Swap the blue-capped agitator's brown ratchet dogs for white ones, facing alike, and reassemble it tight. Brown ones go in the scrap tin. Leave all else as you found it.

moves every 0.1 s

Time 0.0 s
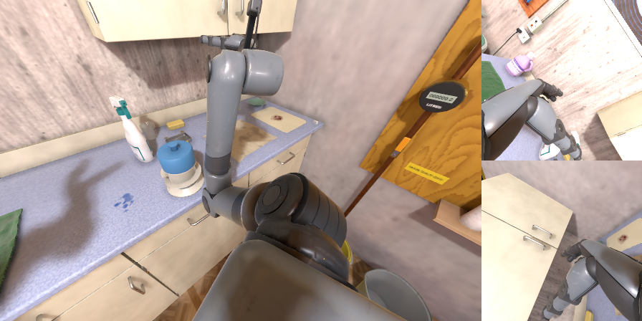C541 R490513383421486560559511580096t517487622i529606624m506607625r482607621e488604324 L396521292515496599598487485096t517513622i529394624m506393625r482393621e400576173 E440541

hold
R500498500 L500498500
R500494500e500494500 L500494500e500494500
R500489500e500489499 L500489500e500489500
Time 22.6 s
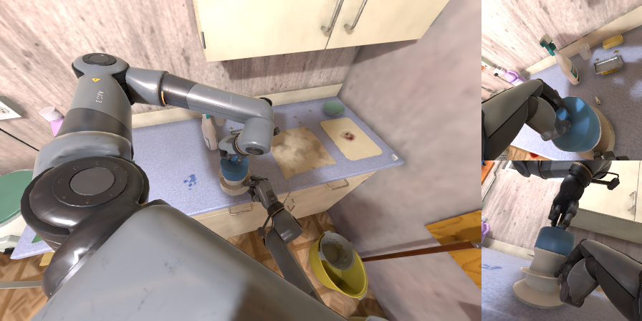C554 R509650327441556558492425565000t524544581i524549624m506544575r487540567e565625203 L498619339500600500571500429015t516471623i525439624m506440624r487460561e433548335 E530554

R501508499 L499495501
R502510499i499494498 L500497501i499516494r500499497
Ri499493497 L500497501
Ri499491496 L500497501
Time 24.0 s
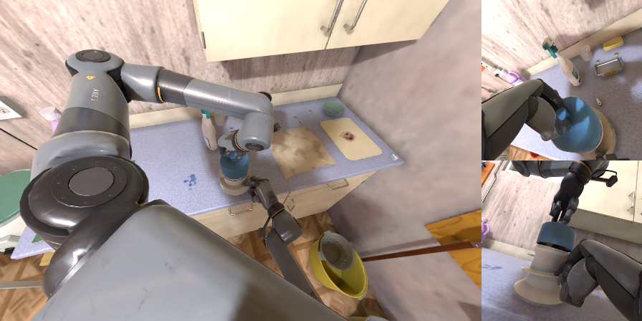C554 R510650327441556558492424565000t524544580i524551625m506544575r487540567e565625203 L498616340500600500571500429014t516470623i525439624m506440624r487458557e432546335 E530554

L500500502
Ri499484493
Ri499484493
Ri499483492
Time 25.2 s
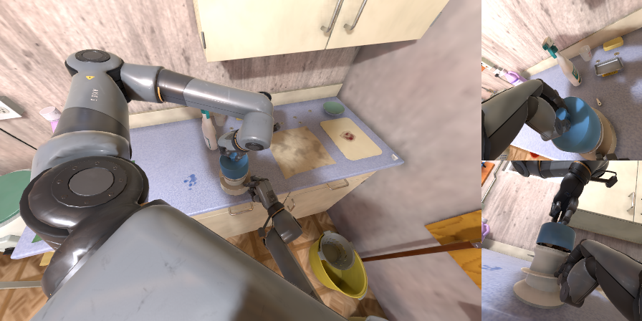C554 R509650328441555558492424565000t524544581i524548624m506544575r487540567e565625203 L498616340500600500571500429014t516470623i525439624m506440624r487458557e432546335 E530554

Ri499483492
Ri499482491
hold
hold
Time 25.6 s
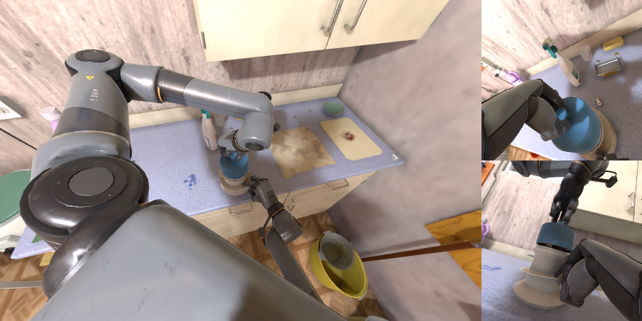C554 R509650328441555558493424565000t524544581i524548624m506544575r487540567e565625203 L498616340500600500571500429014t516470623i525439624m506440624r487458557e432546335 E530554

Ri499481491
hold
L500495501
L500484501e499485498
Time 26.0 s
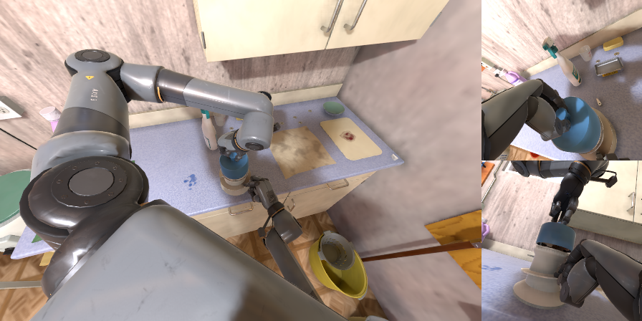C554 R509650328441555558493424565000t524544581i523547624m506544575r487540567e565625203 L498616340500600500571500429014t516470623i525439624m506440624r487458557e432546335 E530554

L500473502e498478497
L500467502e496479495
L494471507500501500500e489477490
Ri499483491 L482480516500502500500e476480483
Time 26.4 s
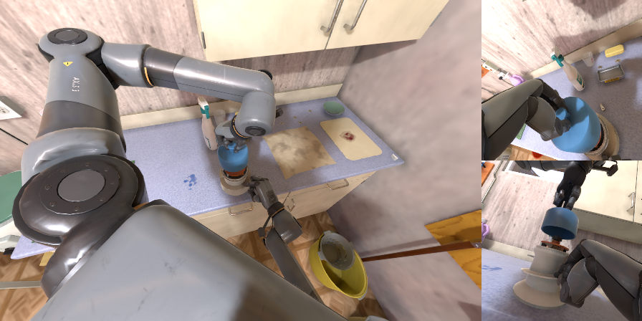C554 R509650328441555558493424565000t524543581i523547624m506544575r487540567e565625203 L497603341500600501570500429014t516470623i525439624m506440624r487458557e429536332 E530554

L469490526499503500500e465486475
Ri499482491 L458500534499505500500e458489467
L454511537500506500500e459494464
Ri499482490 L456522536501507500500
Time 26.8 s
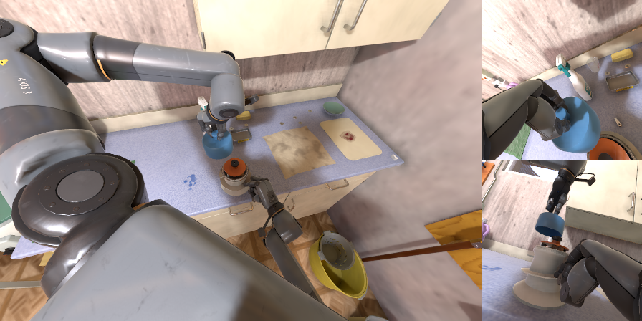C554 R510650328441555558493424565000t524544581i523547624m506544575r487540567e565625203 L481603354500600500565500424014t516470623i525439624m506440624r487458557e413531319 E530554

Ri499482491 L464536530500507500500
L477550519500506500500
Ri499481490 L488558510501506500500
Ri499482491 L496556504501505500500
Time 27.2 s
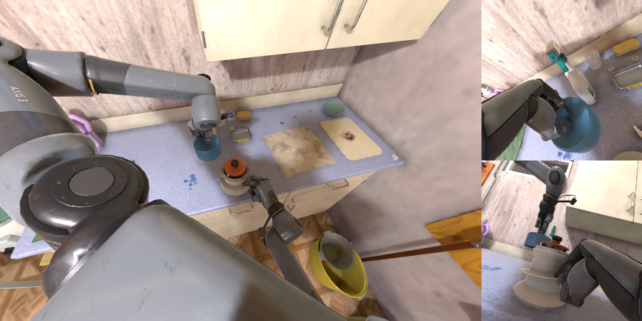C554 R510650328441555558492424565000t524544581i523547624m506544575r487540567e565625203 L469622363500600500558500418014t516470623i525439624m506440624r487458557e409534316 E530554

L500548501500504500500
L501538500
L501529500
L500524500
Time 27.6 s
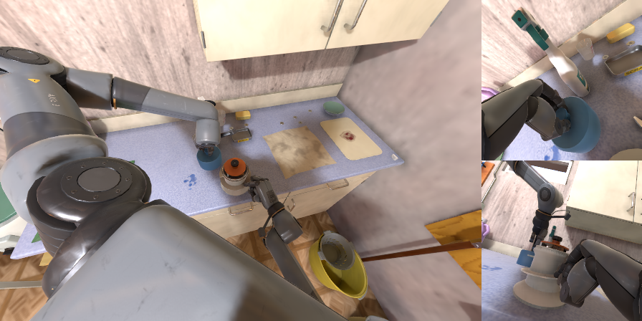C554 R510650327441555558493424565000t524544581i523547624m506544575r487540567e565625203 L469639363500600500555500416014t516470623i525439624m506440624r487458557e412541321 E530554

L500518501
L501509501
hold
hold
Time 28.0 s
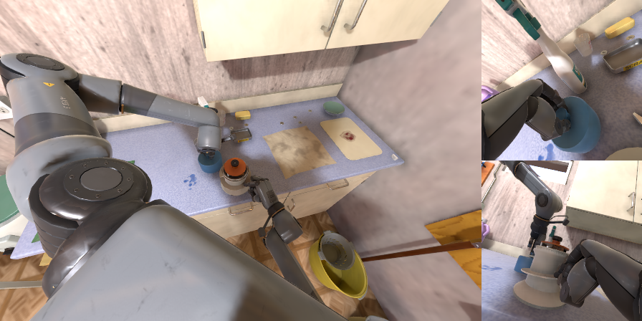C554 R510650327441555558493424565000t524544581i523547624m506544575r487540567e565625203 L469644363500600500555500416014t516470623i525439624m506440624r487458557e413543323 E530554

L500500501
hold
hold
Ri499482490
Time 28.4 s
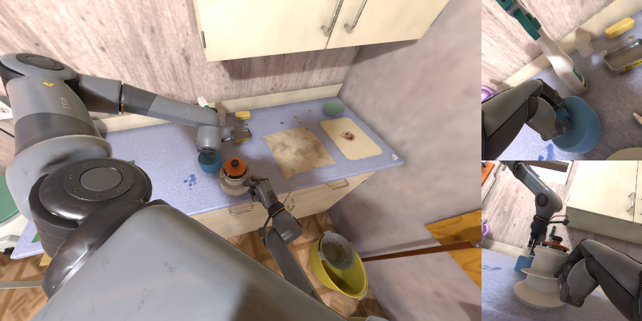C554 R510650328441555558493424565000t524544581i523547624m506544575r487540567e565625203 L469643363500600500555500416014t516470623i525439624m506440624r487458557e413543323 E530554

hold
hold
Ri498481490
Ri498481489 Lt504474490i499517493r500499499
